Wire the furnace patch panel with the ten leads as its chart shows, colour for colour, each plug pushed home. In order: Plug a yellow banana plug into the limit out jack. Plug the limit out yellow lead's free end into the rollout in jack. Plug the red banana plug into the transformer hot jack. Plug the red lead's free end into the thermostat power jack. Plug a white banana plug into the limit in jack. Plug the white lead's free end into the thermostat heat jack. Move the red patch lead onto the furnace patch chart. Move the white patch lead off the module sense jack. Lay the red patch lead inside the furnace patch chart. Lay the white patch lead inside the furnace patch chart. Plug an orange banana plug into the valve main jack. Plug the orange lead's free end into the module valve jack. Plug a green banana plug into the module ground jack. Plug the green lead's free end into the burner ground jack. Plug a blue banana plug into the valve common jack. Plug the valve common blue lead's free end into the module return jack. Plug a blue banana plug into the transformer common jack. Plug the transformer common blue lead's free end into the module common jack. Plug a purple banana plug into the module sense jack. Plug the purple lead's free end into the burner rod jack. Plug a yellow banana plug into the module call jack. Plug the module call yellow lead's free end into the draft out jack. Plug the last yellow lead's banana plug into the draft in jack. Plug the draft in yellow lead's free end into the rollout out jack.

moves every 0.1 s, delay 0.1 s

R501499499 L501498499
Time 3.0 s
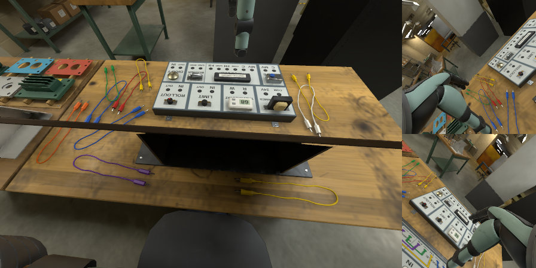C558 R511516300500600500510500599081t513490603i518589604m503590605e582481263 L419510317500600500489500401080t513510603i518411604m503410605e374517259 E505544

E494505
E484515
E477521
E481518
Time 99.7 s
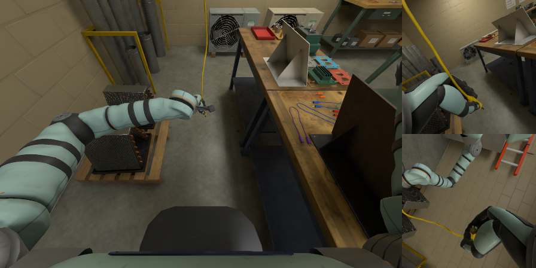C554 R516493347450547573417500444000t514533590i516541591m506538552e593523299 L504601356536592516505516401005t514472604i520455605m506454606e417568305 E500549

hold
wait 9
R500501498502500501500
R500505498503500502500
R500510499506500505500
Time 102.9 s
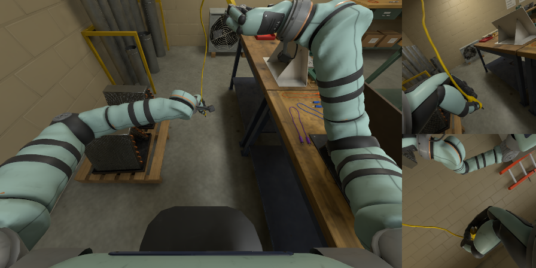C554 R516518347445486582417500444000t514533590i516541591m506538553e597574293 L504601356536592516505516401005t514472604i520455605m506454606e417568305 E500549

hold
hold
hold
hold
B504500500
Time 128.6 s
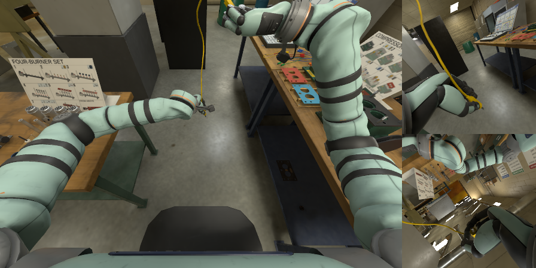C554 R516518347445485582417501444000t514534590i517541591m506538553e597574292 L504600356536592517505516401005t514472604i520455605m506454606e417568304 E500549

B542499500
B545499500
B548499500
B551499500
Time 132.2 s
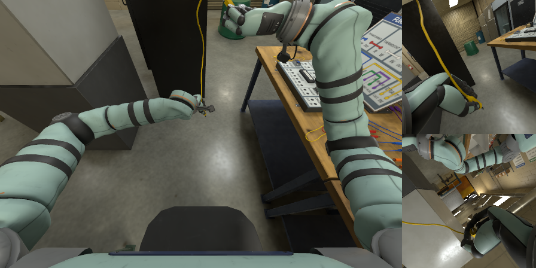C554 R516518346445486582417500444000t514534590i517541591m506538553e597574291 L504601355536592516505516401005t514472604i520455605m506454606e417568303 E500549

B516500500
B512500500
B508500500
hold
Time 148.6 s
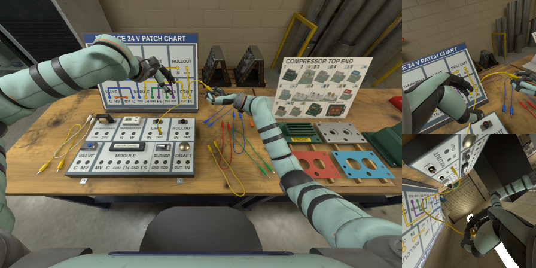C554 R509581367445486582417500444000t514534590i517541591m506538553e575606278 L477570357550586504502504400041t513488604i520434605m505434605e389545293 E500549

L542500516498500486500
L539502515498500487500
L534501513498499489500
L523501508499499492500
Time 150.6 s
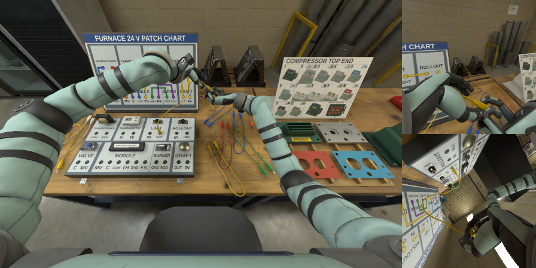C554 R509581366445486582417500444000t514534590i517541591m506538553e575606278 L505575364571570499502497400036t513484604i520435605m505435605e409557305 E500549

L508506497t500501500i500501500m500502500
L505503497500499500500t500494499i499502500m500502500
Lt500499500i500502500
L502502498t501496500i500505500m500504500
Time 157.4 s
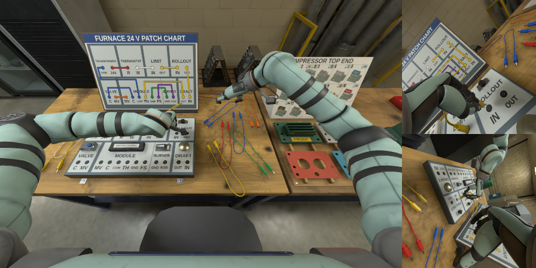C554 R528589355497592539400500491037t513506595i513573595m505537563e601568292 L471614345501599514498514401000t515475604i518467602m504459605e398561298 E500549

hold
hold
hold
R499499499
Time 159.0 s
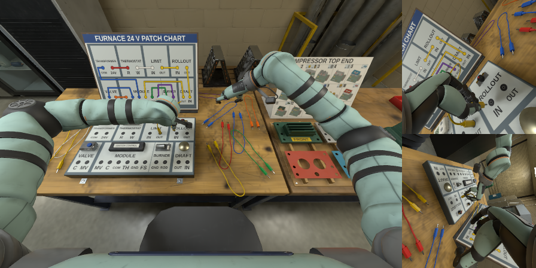C554 R528589355496592539400500490037t513506595i513573595m505537563e600569293 L471613346483598497497496400000t515475604i518467602m504459605e405556303 E500549

L500496500494500506500
R499498498 L500497500497499503500t496487497m499514491
hold
L500499499500500500500
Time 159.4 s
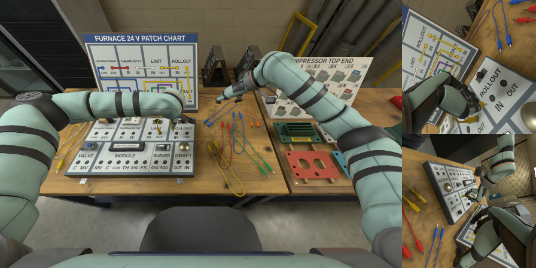C554 R528589355496592539400500491037t513506595i513573595m505537563e600568293 L471612347475596489499488401000t514476605i518467602m505459605e410553306 E500549

hold
Lt497485495i499501500m498513491
hold
hold
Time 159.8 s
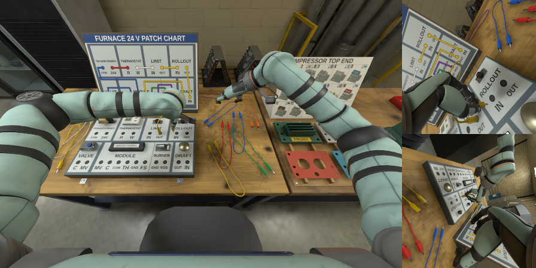C554 R528589355496592539400500490037t513506595i513573595m505537563e600568293 L471612347475596489498488401001t513476605i518467602m506459605e410553306 E500549

hold
hold
L510500499500501503500
L519502500501501504500
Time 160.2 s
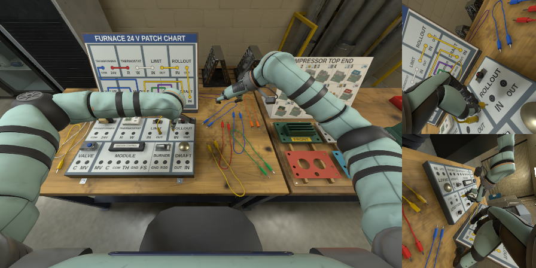C554 R528589355496592539400500490037t513506595i513573595m505537563e601568293 L471612347474596489498488401001t513476605i517467602m506458605e411553306 E500549

L512505502501501503500
L500507503
L495506502
L494504501
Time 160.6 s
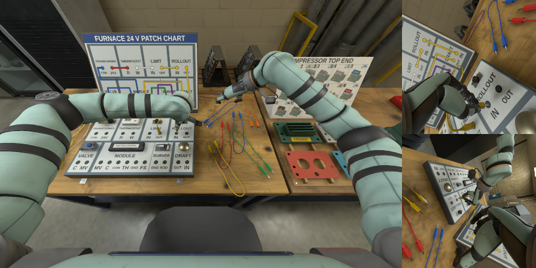C554 R528589355496592539400500490037t513506595i513573595m505537563e600568292 L474615348470595490498488401001t513476605i517467602m506458605e416555308 E500549

L495503501i501500500
L497504500
L500505499
R500499499 L501504499i501498501
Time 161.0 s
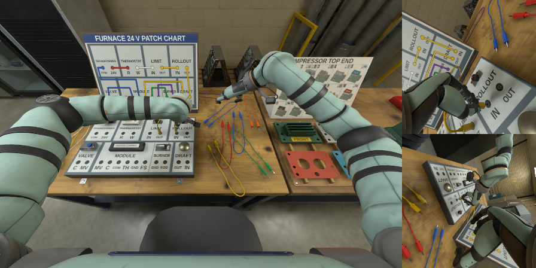C554 R528589355496592539400500490037t513506595i513573595m505537563e601568293 L473617349470595490498489401001t513476605i518467602m506458605e415556308 E500549

L500503498
L499503498
Lt502482494i499502499m499509496
hold
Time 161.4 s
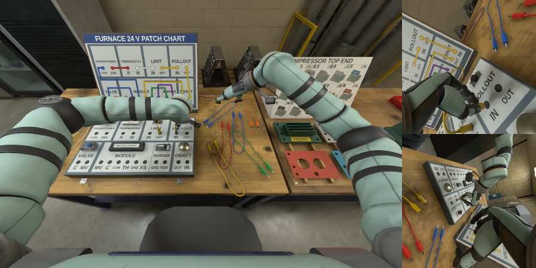C554 R528589355496592539400500490037t513506595i513573595m505537563e600569293 L474618349470595490497489401002t513477605i519466602m506459605e416557308 E500549

hold
hold
L498504498
L498505498
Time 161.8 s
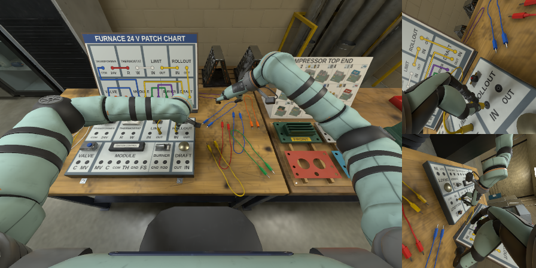C554 R528589355496592539400500490037t513506595i513573595m505537563e600569293 L474618349470595490497489401001t514475604i519466603m507457606e416557308 E500549

hold
hold
L495498496
L492492493499499499500
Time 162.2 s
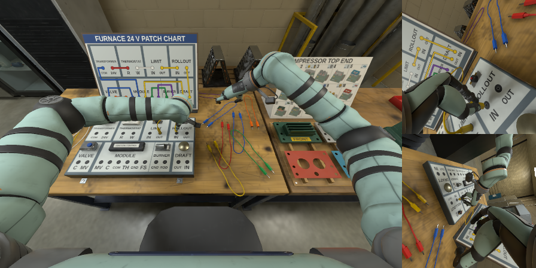C554 R528589355496592539400500490037t513506595i513573595m505537563e600569293 L473618349470595490497489401001t514475604i519466603m507457606e416557308 E500549

L492487493
L494485494
L496490495
L499495497
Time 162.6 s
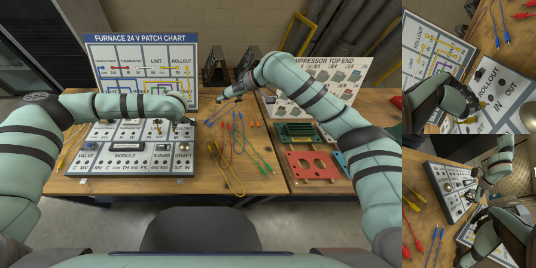C554 R528589355496592539400500490037t513506595i513573595m505537563e601569292 L471613346471595489498488401001t515475604i519466603m507457607e412554307 E500549

hold
hold
hold
hold
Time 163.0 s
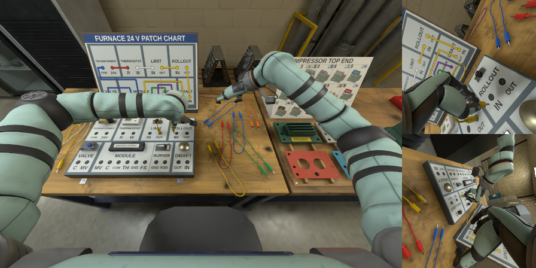C554 R528589355496592539400500490037t513506595i513573595m505537563e600569293 L471613346471595489498488401001t515475604i519466603m507457607e412553307 E500549

hold
hold
hold
L510498499505500503500
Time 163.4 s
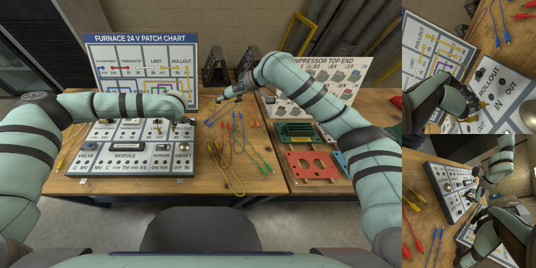C554 R528589355496592539400500490037t513506595i513573595m505537563e600569293 L471613346471595489498488401001t515475604i519466603m507457607e412553307 E500549

L518499499509500505500
L511502501
L500506502502500501500
L495507502
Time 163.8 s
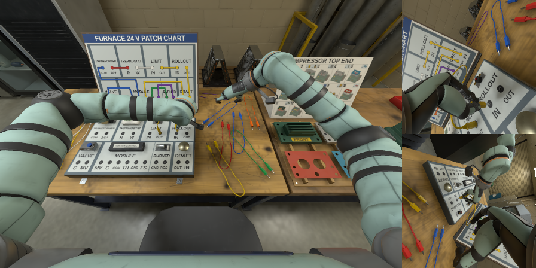C554 R528589355496592539400500490037t513506595i513573595m505537563e600569293 L475614347467594497499496400001t515474604i519466603m507457607e417554309 E500549

L494506502
L495504502
L497503501
L499504499
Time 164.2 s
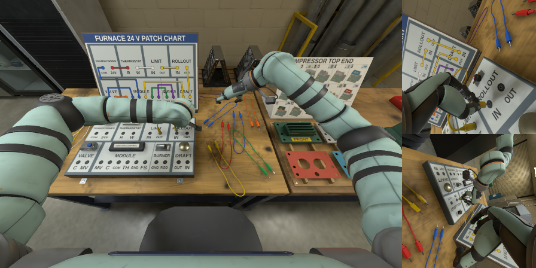C554 R528589355496592539400500490037t513506595i513573595m505537563e601569293 L473617348467594497499496400001t515474604i519466603m507457607e417556308 E500549

L501504498
L501502498
hold
L499500499
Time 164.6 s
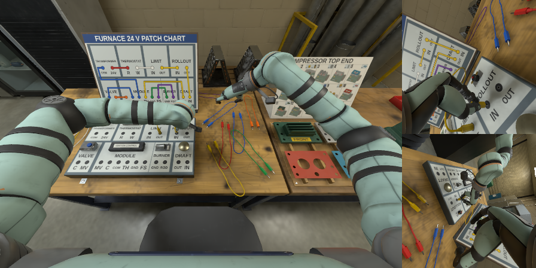C554 R528589355496592539400500490037t513506595i513573595m505537563e600569293 L473618348467594497498497400001t515474604i519466603m507457607e417557308 E500549

hold
hold
hold
L499503498t500480493i497504498m497513493
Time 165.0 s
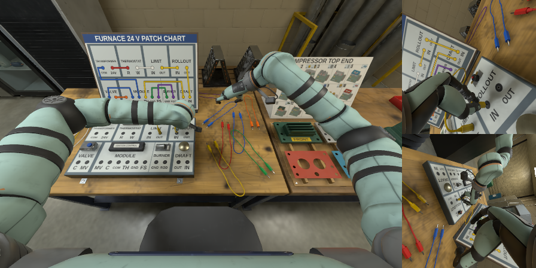C554 R528589355496592539400500490037t513506595i513573595m505537563e600569293 L473619349467594497498497400001t515474604i519466603m507457607e417557308 E500549

L499506498t502469486i495509495m496518489
L499507499t503464481i494513492m496521486
L499506500i495516489
Li494513491
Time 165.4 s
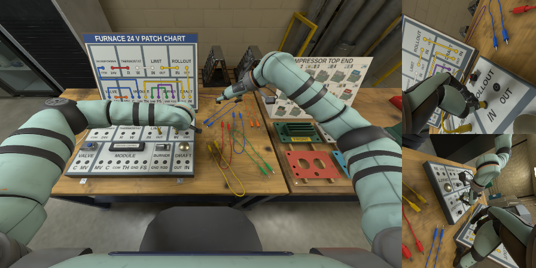C554 R528589355496592539400500490037t513506595i513573595m505537563e600569293 L473620349467594497498497400000t515473604i518466602m505457606e417558308 E500549

Lt502473487i496509494m498516490
Lt500490497i499503498m499506497
Lt500501500i500499500m499500500
Lt500501500i500499501m500499500
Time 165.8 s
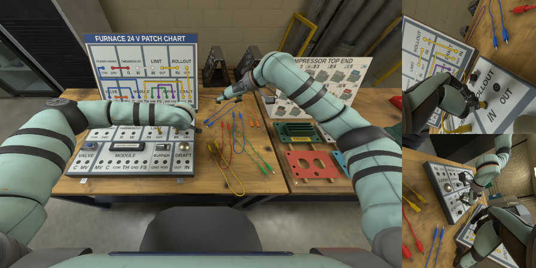C554 R528589355496592539400500490037t513506595i513573595m505537563e600569293 L473621349466594498498497400000t515473604i519466602m505457606e417559308 E500549

Lt500502500i499498501m500498500
L499499498t500502500i500498501
Lt500505500i500495501m500493499
Lt499509500i501485501m500486498
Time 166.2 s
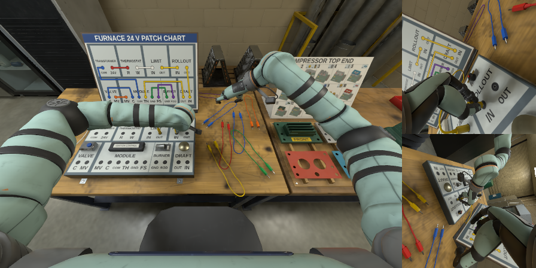C554 R528589355496592539400500490037t513506595i513573595m505537563e600569292 L473622348467594497498496400005t515476604i519463603m505454607e417559307 E500549

Lt498506500i502482502
Lt498501500i501485501m500494499
Lt499497501
Lt500496500m501502500
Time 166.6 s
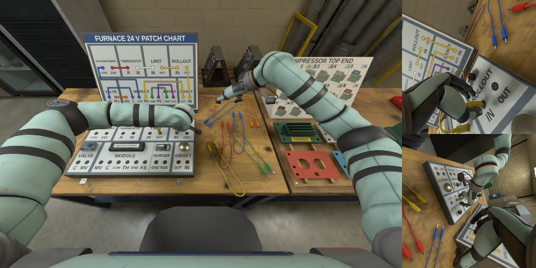C554 R528589355496592539400500490037t513506595i513573595m505537563e600569293 L473622348467594497498497400025t513482604i520446605m505442605e417559308 E500549

Lt500497500i500498500m501500500
L499497498500500497500
L498495498501500493500e490497497
L496493498501500490500
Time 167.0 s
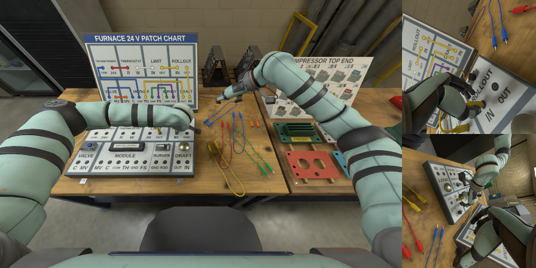C554 R528589355496592539400500490037t513506595i513573595m505537563e600569293 L473621348470595497498497400023t513478604i520444605m506443605e416559307 E500549

L495492498501500487500
L495492497502500485500
L495492497502500485500
L496493498501500488500
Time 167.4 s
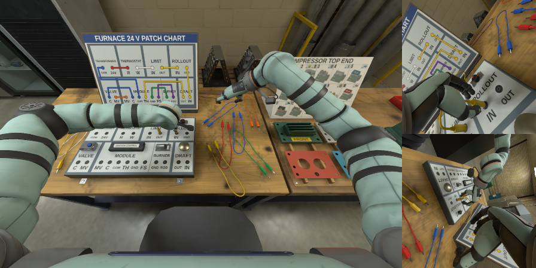C554 R528589355496592539400500490037t513506595i513573595m505537563e601569293 L472619348490599499498499400023t513478604i520444605m506443605e407558304 E500549

L497495498500499492500
L499497499500499496500
hold
hold
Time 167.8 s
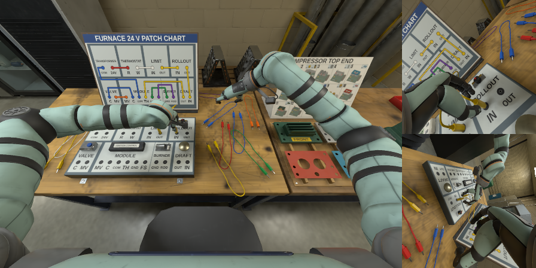C554 R528589355496592539400500490037t513506595i513573595m505537563e601569293 L472617347500600500499500400023t513478604i520444605m506443605e401559300 E500549

Lt500498500i500502500m500502500
Lt500496500i500504500m500504500
hold
Lt500497500i500504500m500504500
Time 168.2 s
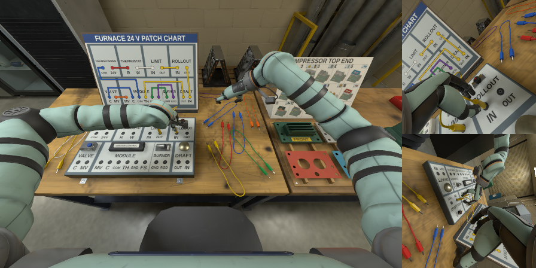C554 R528589355496592539400500490037t513506595i513573595m505537563e601569293 L472617347500600500499500400018t513476604i520446605m506445605e401559300 E500549

Lt500497500i500504500m500504500
Lt500497500i500504500m500504500
Lt500497500i500504500m500504500
Lt500497500i500503500m500504500
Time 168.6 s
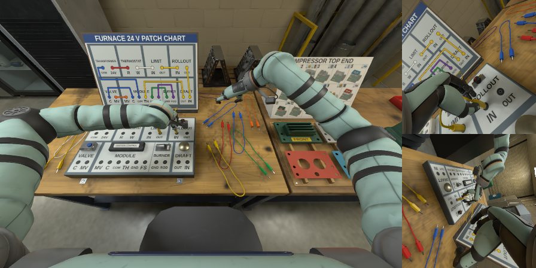C554 R528589355496592539400500490037t513506595i513573595m505537563e601569293 L472617347500600500499500400010t513473604i520450605m506449605e401559300 E500549

Lt499497500
Lt500498500
Lt501486495i499507497m499506497
Lt503475489i497513495m499512494
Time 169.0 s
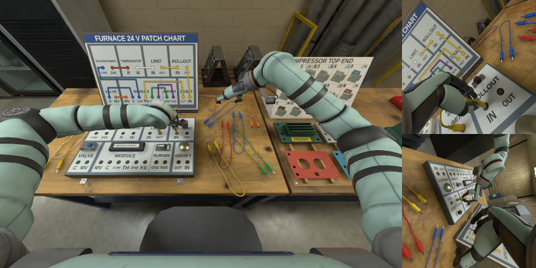C554 R528589355496592539400500490037t513506595i513573595m505537563e601569293 L472617347500600500499500400004t513470604i520453605m506453605e401559300 E500549

L499499499t503476488i497513495m499512494
L499502499t502481491i498508497m499509495
L500506499t501482492m498509496
L501509498t501485494i499507498m498508497
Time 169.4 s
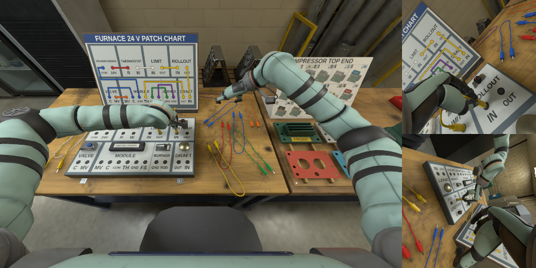C554 R528589355496592539400500490037t513506595i513573595m505537563e601569293 L471617348500600500499500400000t514466603i519457604m506454604e401559301 E500549

L500512497t500489496i499505499m499506498
L499514498t500491497i499503499m500505498
L499514499t500493498i499502499m500504499
Lt499495499i499500500m500502500
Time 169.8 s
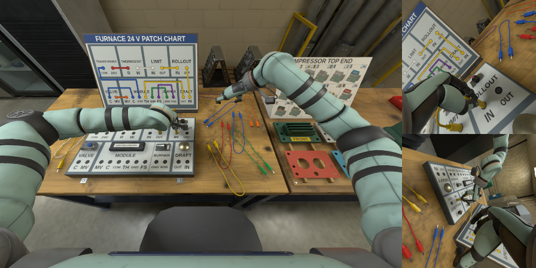C554 R528589355496592539400500490037t513506595i513573595m505537563e600569294 L472619348500600501499501400000t514467604i519459604m505456604e401561301 E500549

Lt499496499i500499501m500501500
Lt499497499
Lt500498499i501498501m501500501
Lm501499501
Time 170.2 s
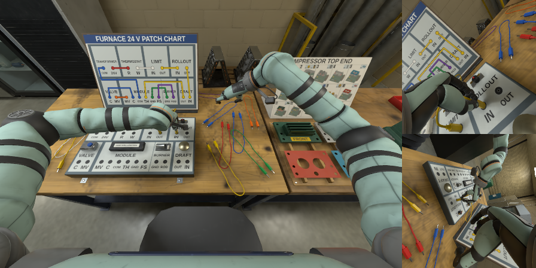C554 R528589355496592539400500490037t513506595i513573595m505537563e600569294 L472619348500600501499501400000t513468604i519460604m505457604e401561301 E500549

Lt500498499i501497501
Lt499498500
hold
Lt500495499i500498501m500499501
L499505497t500495499i500497502
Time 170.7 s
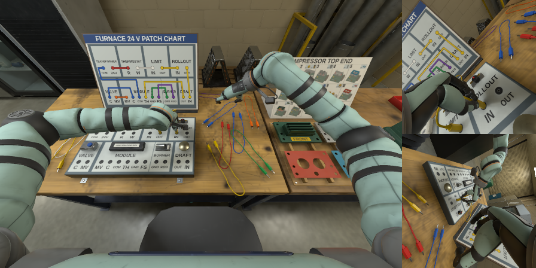C554 R528589355496592539400500490037t513506595i513573595m505537563e600569294 L472619348500600501499501400000t513470605i519460603m505457603e401561301 E500549

L499501497t500496499
L499501498t500501500i501493502m501495501
L499501499t499510500i502486501m501487501
Lt499516500i501483501m500483501
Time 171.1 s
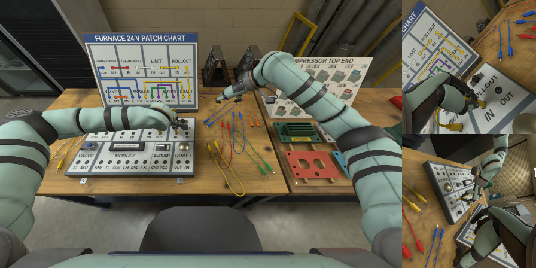C554 R528589355496592539400500490037t513506595i513573595m505537563e600569293 L472619347500600500499500400001t513469605i519458604m505454604e401560300 E500549

Li501481501m500483501
Li499488500m500490500
hold
Lm500499500
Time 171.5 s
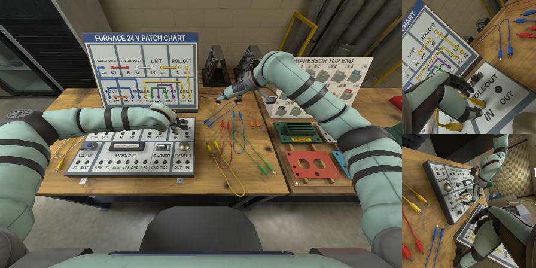C554 R528589355496592539400500490037t513506595i513573595m505537563e601568293 L471620347500600500499500400034t512484605i520438605m505437605e401560300 E500549

hold
hold
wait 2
R500499499499500500500 L500495499
R501499499498501500500 L500490499
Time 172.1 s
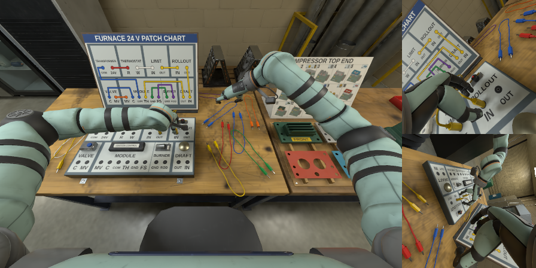C554 R528589355496592539400500490037t513506595i513573595m505537563e601569293 L471619347500600499499499400036t512485604i520436605m505436605e401560300 E500549

R501499499496502500500 L500482499
R502500499494502500500 L500475499
R503500500493502499500 L499469498
R503500500492503499500 L498465498501500499500t501501500
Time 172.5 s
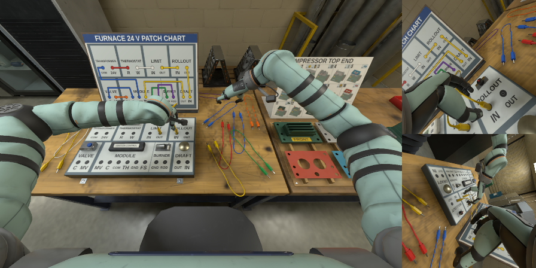C554 R529590355497595532400499493037t513506595i513573595m505537563e600567293 L471611347500600500499500400036t512485604i520436605m505436605e400556300 E500549

R502500500492503500500 L496466498502500497500e491479496
R503501500492503500500 L493469496502500494500
R503501500492504499500 L488474494504499492500
R502500500491504499500 L484480493505499489500
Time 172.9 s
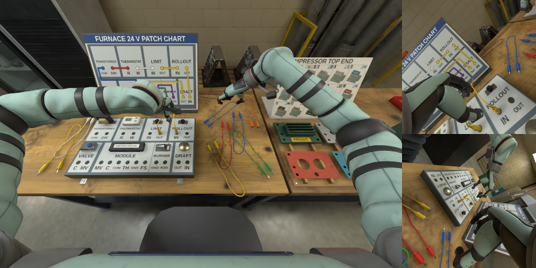C554 R530591355499598519400499498037t513506595i513573595m505537563e599565295 L469597346507600503499503400037t513485604i520436605m505436605e396548298 E500549

R502500500491503500500 L482484492506499487500
R503500500492503500500 L481487491506499486500
R503500500493503499500 L482489492506499488500
R502500500494502499500 L485491493505499490500
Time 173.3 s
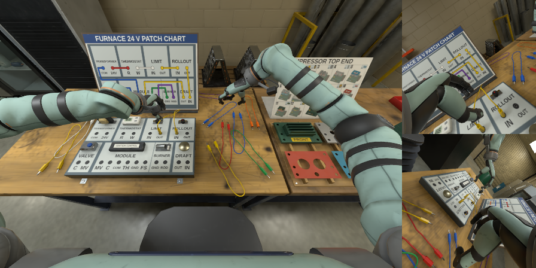C554 R532592355500600506400500503037t513506595i513573595m505537563e597563297 L462591343526596512502512401037t513486604i520436605m505436605e383546287 E500549

R502500500496501500500 L491494495504500492500
R502499499498501500500 L495496497502500495500
R501499499499501500500 L498497498501500498500
hold
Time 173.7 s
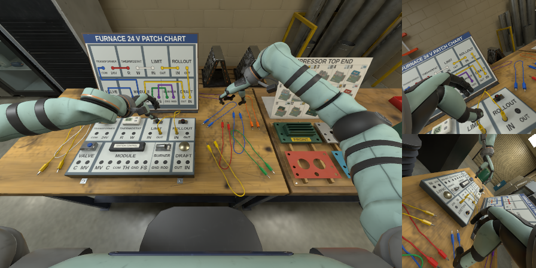C554 R532592355500600500400500505037t513506595i513573595m505537563e596562298 L458588342536592517504516401037t513486604i520436605m505436605e377546279 E500549

R501499499 L500499499
hold
hold
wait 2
B504499500
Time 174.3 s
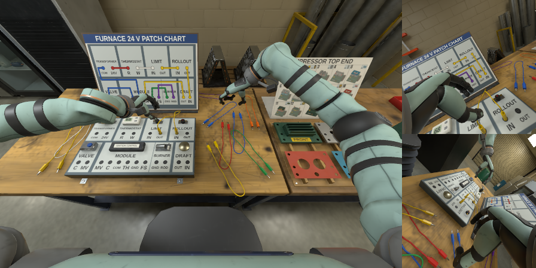C554 R532592355500600500400500505037t513506595i513573595m505537563e596562298 L458588342536592517504516401037t513486604i520436605m505436605e376546278 E500549

B514497501
B524495501
B525494501
B517496501
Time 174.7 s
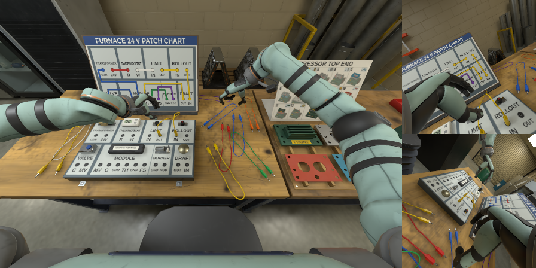C553 R532592356500600501400500505037t513506595i513573595m505537563e596562301 L458588343536592517504517402037t513486604i520436605m505436605e377546281 E500549

hold
hold
hold
hold
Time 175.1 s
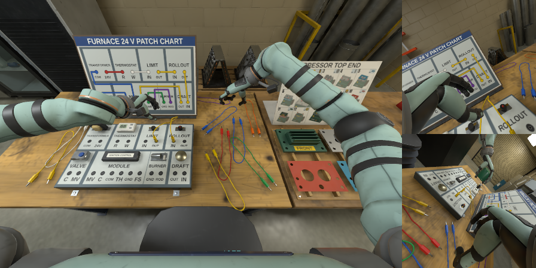C554 R532592354500600500400500505037t513506595i513573595m505537563e596562296 L458588341535592517504516401037t513486604i520436605m505436605e376545276 E500549

hold
hold
hold
hold
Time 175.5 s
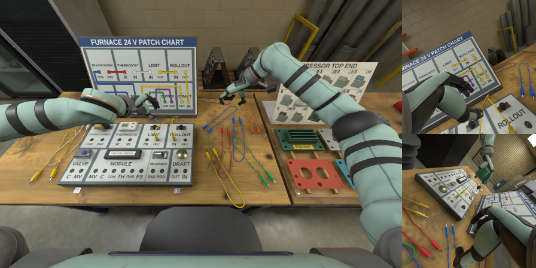C554 R532592356500600500400500505037t513506595i513573595m505537563e596562298 L458589342536592517504516401037t513486604i520436605m505436605e377546278 E500549

hold
R500499497
R502509499
R505520500
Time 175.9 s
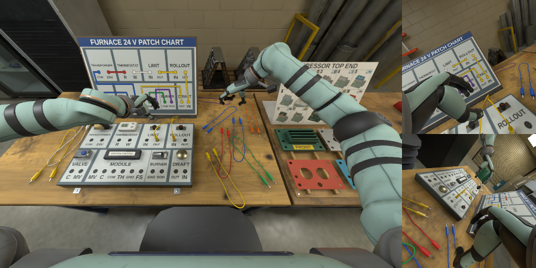C554 R532592355500600501400500505037t513506595i513573595m505537563e596562298 L458588342536592517504517401037t513486604i520436605m505436605e376546278 E500549

R507531499
R509539498
R510542497500499500500
R510543497
